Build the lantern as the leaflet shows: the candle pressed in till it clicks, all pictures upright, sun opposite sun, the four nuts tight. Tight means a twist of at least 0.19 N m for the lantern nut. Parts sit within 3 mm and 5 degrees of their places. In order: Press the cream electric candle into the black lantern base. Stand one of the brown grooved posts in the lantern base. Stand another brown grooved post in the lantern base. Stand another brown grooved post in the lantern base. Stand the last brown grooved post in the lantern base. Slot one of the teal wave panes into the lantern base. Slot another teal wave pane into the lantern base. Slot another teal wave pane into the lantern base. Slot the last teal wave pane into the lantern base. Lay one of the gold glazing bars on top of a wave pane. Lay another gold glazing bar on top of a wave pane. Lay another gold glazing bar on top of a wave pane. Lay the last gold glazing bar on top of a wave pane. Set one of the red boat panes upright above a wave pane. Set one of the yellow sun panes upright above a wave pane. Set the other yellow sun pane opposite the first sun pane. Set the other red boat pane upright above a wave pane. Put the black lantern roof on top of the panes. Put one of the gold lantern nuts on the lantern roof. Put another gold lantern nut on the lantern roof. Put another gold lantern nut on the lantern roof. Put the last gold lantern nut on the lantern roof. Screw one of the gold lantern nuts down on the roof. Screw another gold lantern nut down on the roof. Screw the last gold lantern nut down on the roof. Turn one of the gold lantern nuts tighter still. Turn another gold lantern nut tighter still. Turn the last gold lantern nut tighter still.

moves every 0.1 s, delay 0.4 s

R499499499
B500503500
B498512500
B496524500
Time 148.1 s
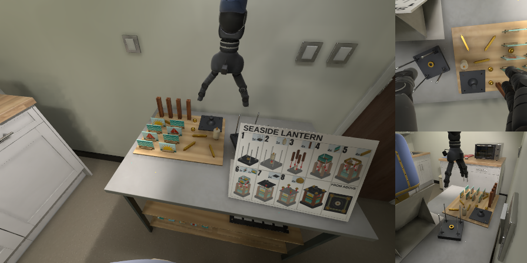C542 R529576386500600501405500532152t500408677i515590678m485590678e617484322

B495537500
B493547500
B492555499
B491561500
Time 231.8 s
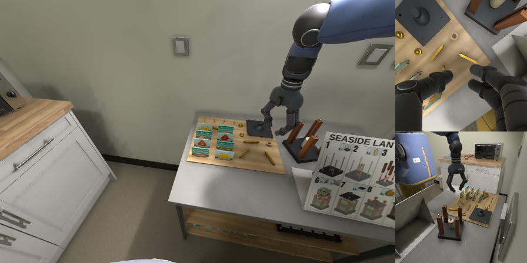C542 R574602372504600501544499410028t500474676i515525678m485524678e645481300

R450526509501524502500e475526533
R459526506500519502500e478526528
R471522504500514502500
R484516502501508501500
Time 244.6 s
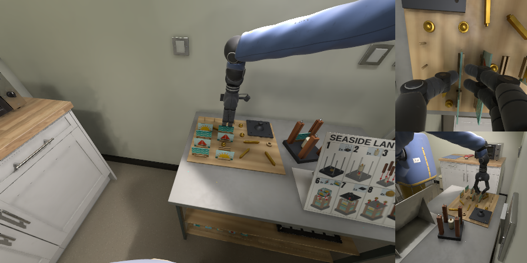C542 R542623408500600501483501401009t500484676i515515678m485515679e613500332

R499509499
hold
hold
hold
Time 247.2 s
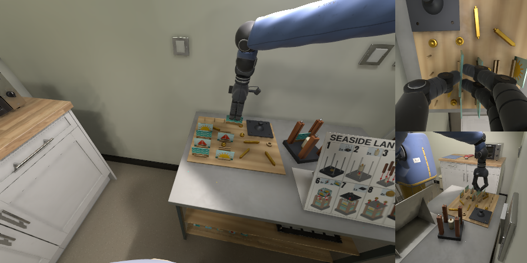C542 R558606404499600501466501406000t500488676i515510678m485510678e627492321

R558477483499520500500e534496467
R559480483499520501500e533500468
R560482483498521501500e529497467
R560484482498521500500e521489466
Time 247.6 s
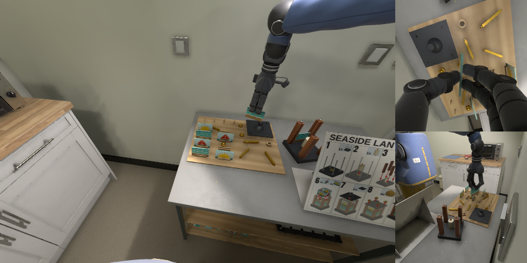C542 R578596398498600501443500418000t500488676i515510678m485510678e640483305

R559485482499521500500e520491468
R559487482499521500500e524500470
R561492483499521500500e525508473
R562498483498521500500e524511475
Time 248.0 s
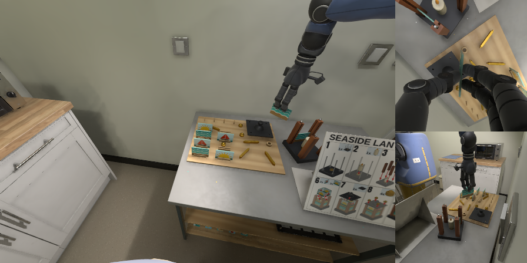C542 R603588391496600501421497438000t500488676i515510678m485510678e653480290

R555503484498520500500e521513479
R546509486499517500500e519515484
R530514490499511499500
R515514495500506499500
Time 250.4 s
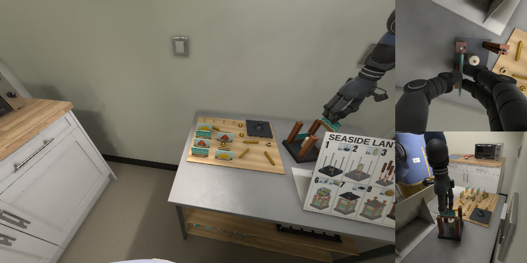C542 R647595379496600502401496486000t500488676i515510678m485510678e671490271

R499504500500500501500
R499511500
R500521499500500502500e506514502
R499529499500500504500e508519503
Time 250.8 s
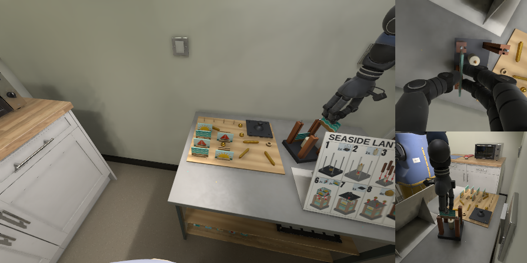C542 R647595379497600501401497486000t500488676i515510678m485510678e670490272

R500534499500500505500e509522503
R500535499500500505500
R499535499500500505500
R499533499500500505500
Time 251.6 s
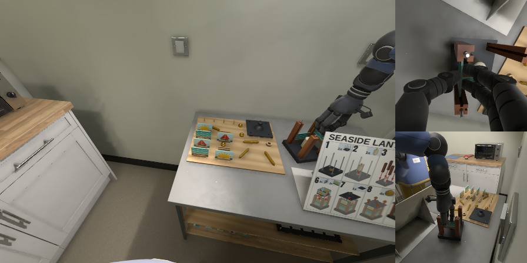C542 R648618379487599500402487486000t500489676i515510678m485510678e676504274

R499504499
hold
hold
Rt500509496i500493497m500492497
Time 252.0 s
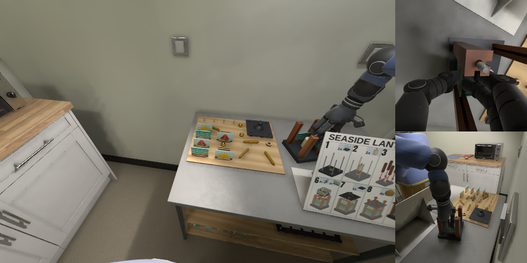C542 R648626379484599500402485486000t500489676i515510678m485510678e678511274

Rt500503499i500497499m500497499
Rt500499500i500501500m500501500
Rt500498500i500502500m500502500
Rt500497500i500503500m500503500
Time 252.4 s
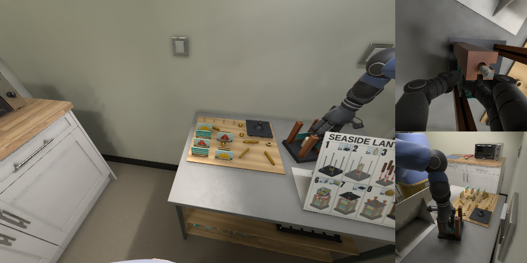C542 R648626379484599500402485486001t500488676i515511678m485511678e678511274

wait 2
Ri500502500m500502500
R498497499
R499492500i500502500
R499485500i500501500
R498474500500500499500t500499500
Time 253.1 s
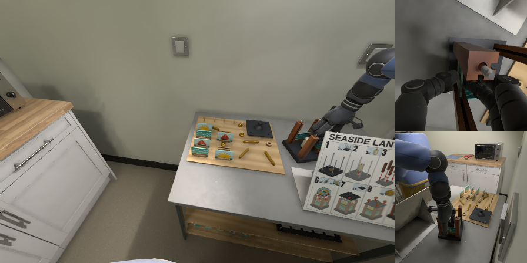C542 R648626379484599500402485486006t500485676i515513678m485514678e678511274

R498463500500500497500
R498452500501500494500
R497447499501500492500e488469499
R493451500501499493500e486470502
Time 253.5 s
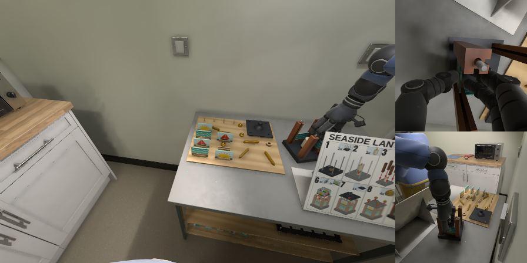C542 R647619379485599501402485486008t500485676i515515678m485515678e678509273

R487459501500497495500
R474471503500493497500e485481511
R458479506500489498500e477473516
R445488507500486499500e474474521
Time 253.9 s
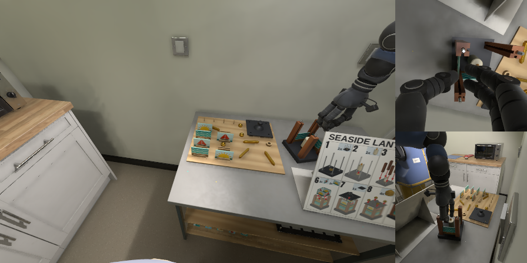C542 R647601380493600503401494486008t500484676i515515678m485515678e674497272

R437492508500484499500e475483525
R436497508500483500500e477491527
R436501508500483500500e476495529
R436503508500483500500e475496530
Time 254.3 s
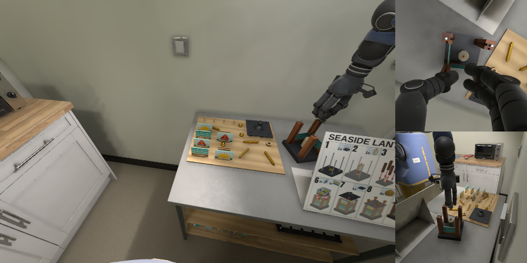C542 R631593382497600502404497472008t500484676i515515678m485515678e666486277

R435505508501483500500e473497531
R435506508501483500500e472499531
R436508508501484500500e470501532
R436508508500484500500e468501533
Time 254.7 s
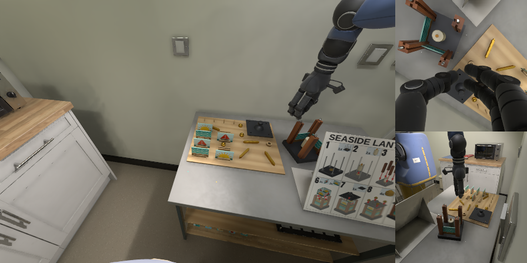C542 R602593386498600501415499447008t500484676i515515678m485515678e655482289

R436509508500483500500e468505534
R436511508500483500500e469511535
R437513507501484500500e467512533
R437514508501484500500e462509532
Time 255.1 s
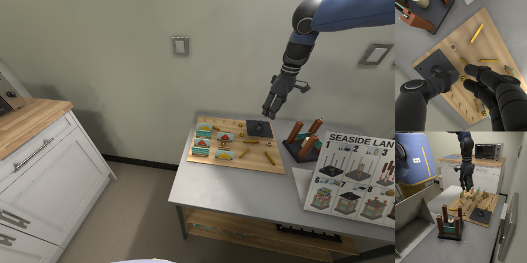C542 R579596389499600501428500430008t500484676i515515678m485515678e641480302

R438515508500484500500e458508531
R438516508500484500500e456509531
R439518507501484500500e456511529
R441521507501484500500e455513528
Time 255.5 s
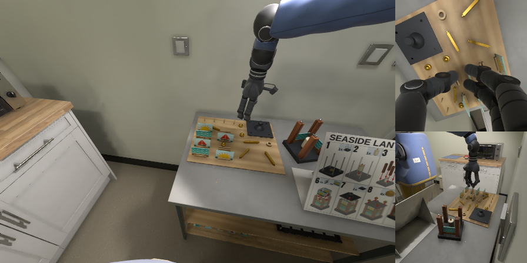C542 R553602393499600501447500415008t500484676i515515678m485515678e626483316

R443524507500485500500e455515526
R452527506500488500500e461518523
R464526504501491500500e471518518
R479520502501494501500
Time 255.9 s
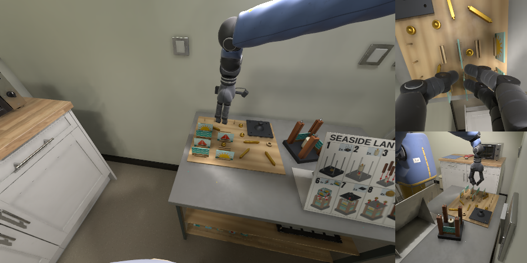C542 R525612397500600500471500404008t500484676i515515678m485515678e606486329

R490514500
R497507499
R499502499501500500500
hold
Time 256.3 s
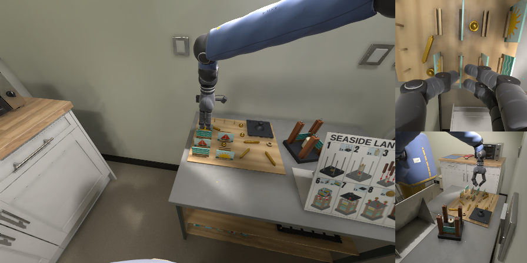C542 R512622398500600500483500401008t500484676i515515678m485515678e593492336

hold
R498506500t500497500i500503500m500502499
R499514500
R499518500i500502500m500502500
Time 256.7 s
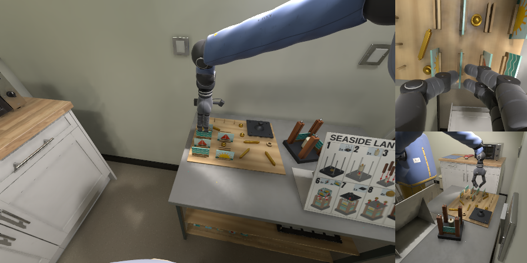C542 R512623398500600501483501401008t500484676i515515678m485515678e593494337

R499515500
R499508499
hold
hold
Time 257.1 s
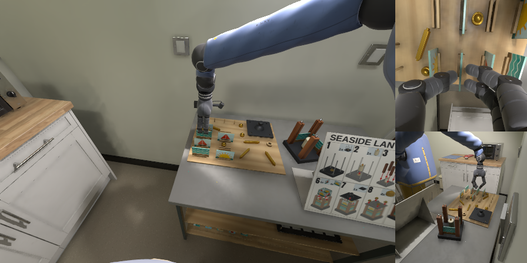C542 R512628399500600500483500401013t500481676i515517678m485517678e592497338

hold
Rt500503500i500496500m500496500
Rt500504500i500495500m500495500
Rm500495500
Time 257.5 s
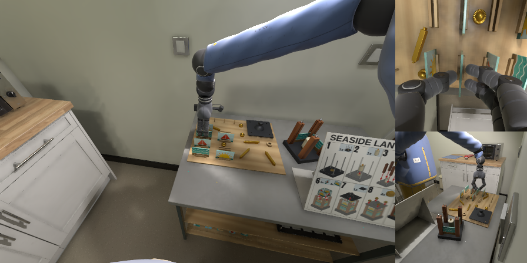C542 R512631398500600501483501401014t500481676i515517678m485517678e593499339

Rt500504500i500495500m500495500
Rt500504500i500495500m500495500
Rt500504501i500495500m500495500
Rt500501499i500499499m500498499
Rt500506496i500495497m500495497
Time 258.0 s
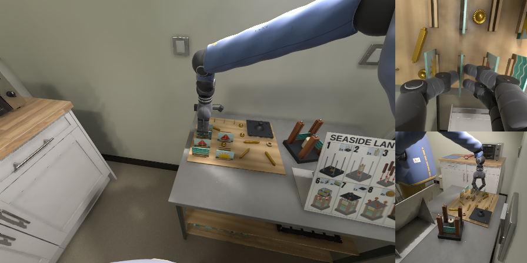C542 R512631399500600501483501401005t500485676i515513678m485513678e593499339

Rt500511494i500492496m500491496
Rt500512494i500491496m500491496
Rt500512495m500491496
R499493499
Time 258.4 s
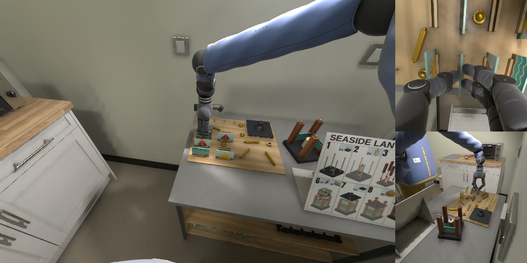C542 R512631399500600501483501401001t500487676i515510678m485510678e593499339

R500485499
R503473499500501500500e503485493
R509464498500503500500e508480489
R522457495500508500500e521477483
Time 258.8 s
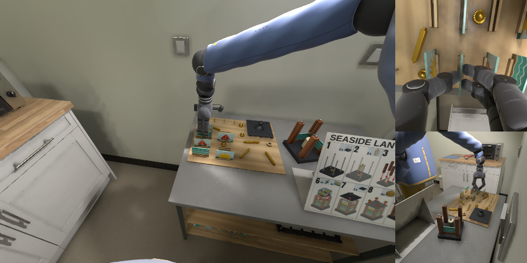C542 R512631398500600501483501401000t500488675i515509677m485509678e593498339

R536455491499512500500e534478477
R548458490499515501500e543480473
R554462489499517501500
R557467488499519500500
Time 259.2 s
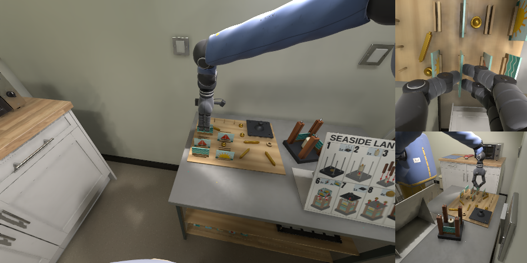C542 R515619398500600501480501402000t500488675i515509677m485509678e598490333

R558471487499519500500
R560475487499520500500e545493468
R561476487499520500500e543494467
R562478487499520500500e542497467
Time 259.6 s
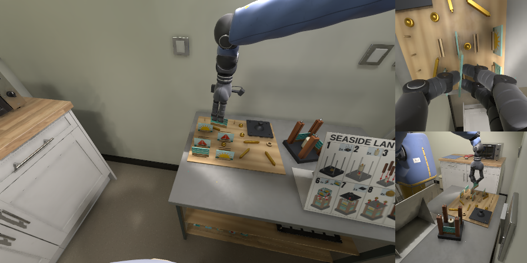C542 R535602394498600501459500409000t500488675i515509677m485509678e617482321

R562481487498520500500e540500467
R563484487498521500500e537500466
R562486487499521500500e528490463
R563487486499521500500e526489462
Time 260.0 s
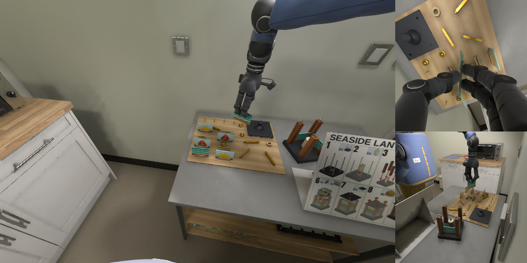C542 R560592388497600501435499424000t500488675i515509677m485509678e636479306

R563489486499521500500e528498465
R563495486499520500500e530509469
R563500487498520500500e529512472
R555507488498518500500e525514478
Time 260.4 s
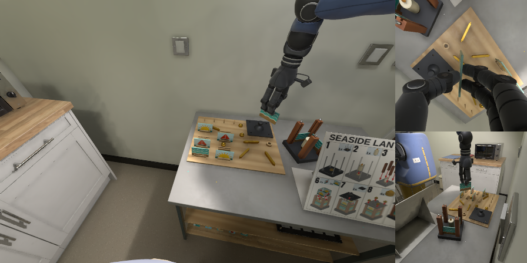C542 R590585382496600501413497451000t500488675i515509677m485509678e650476290

R543512491499514499500
R525515494500509499500
R510512497500504499500
R502506499
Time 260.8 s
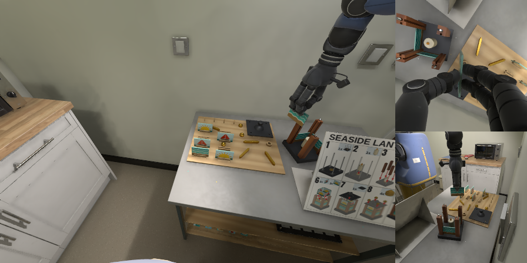C542 R614585378494600500403495475000t500488675i515509677m485509678e662480277

R499501499
hold
hold
R498502499503500500500
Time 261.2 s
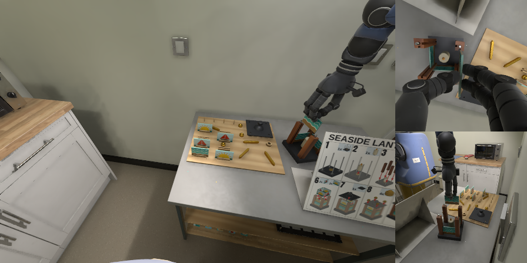C542 R624591376495600500401495486000t500488675i515509677m485509678e666484275

R498505498506500500500
R499505497
R499503498
R498502498
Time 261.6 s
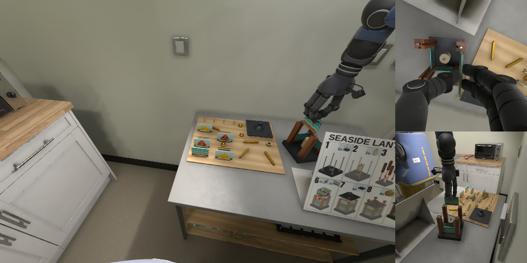C542 R624591376495600501401495485000t500488675i515509677m485509678e667485274

R498501497
R499501497499500500500
R499501499498500500500
R498502502497500500500
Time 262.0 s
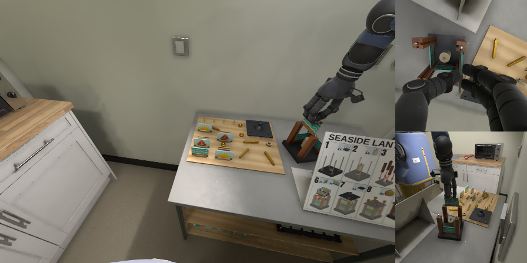C542 R624594375495600506401496485000t500488675i515509677m485509678e669487271

R498502503497500499500
R498500502498500499500
hold
hold
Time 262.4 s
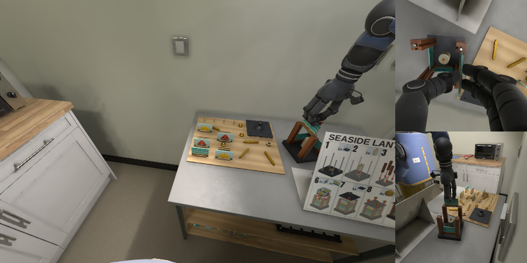C542 R624595375495600504401495485000t500488675i515509677m485509678e668487273

R499498498
hold
hold
R498504500
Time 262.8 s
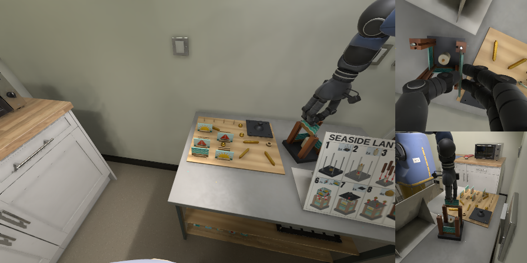C542 R624596375495600501401496485000t500488675i515509677m485509678e667487275

R498511500501499499500e500505504
R498521500501499497500e499507508
R498528499501500494500e498509512
R497534498501500492500e497512517
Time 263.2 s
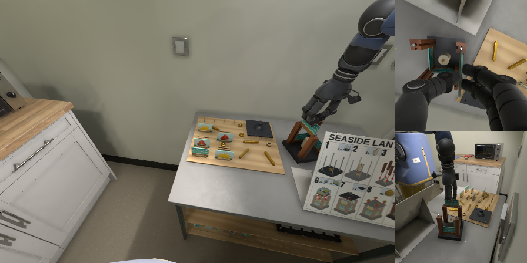C542 R624596375495600501401496485000t500488675i515509677m485509678e667487275

R497536498502500491500e496512518
R497535499502500491500e494512519
R497534498502500492500e493513520
R498528499501500494500
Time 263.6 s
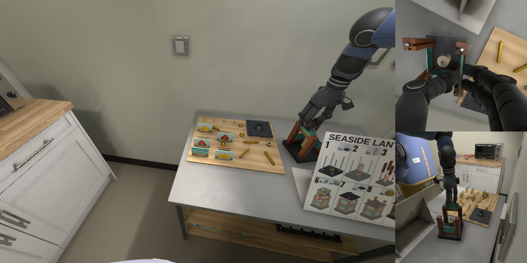C542 R623606376501600502401501485000t500488675i515509677m485509678e666490280

R498520499501500496500
R498512499
R498507498501500499500
R499503499
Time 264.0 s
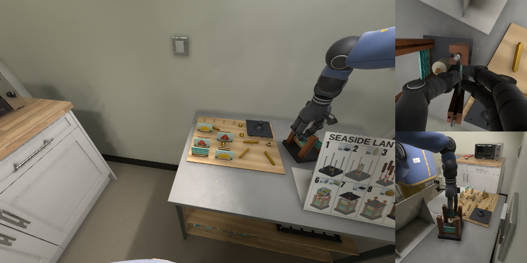C542 R623622375513599504402514485000t500488676i515509677m485509677e664494287

hold
hold
Rt500509496i500494498m500493497
Rt500503499i500498499m500498499
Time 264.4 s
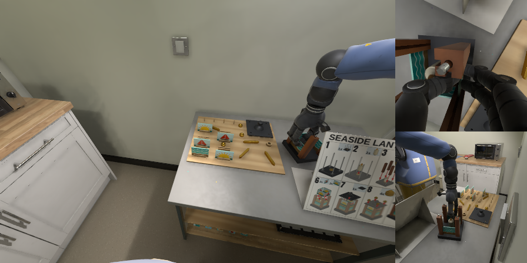C542 R623627375515599505402516485000t500487676i515509677m485509677e663496289

Rt500499500i500501500m500501500
Rt500498500i500502500m500502500
Rt500498500i500502500m500502500
hold
R498497499
R498492500
R499484500
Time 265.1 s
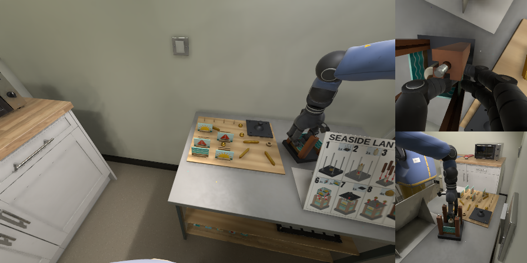C542 R623627375515599505402516485003t500485676i515511677m485511678e664496289

R500471500499500503500e502490490
R500460500498500507500i500502500m500503500e506487482
R501450501498500511500e510488475
R501448500498500513500i500502500e511491474
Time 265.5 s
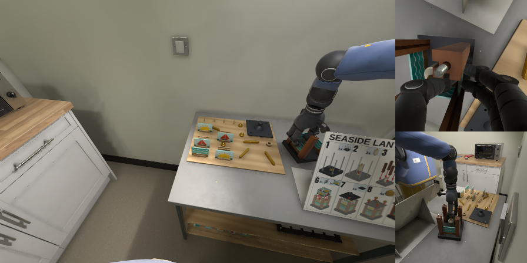C542 R623625375515599505402516485005t500484676i515512677m485512678e663495288

R497455500498499511500i500502501e506492482
R488466500498496507500
R470479499499491503500t500499500
R454487498500487500500
